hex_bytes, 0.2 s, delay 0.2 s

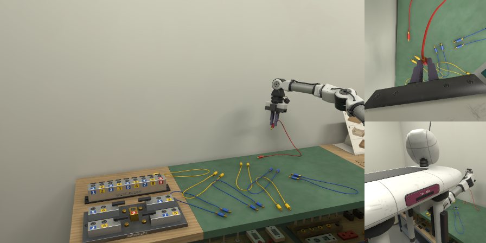R 509 532 1688, -12 99 -11, 72 1 -70, 13. Base. Camera 774, -1 29 96, 100 2 0

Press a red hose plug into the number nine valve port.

83C7F467E80796B706FFF800800800
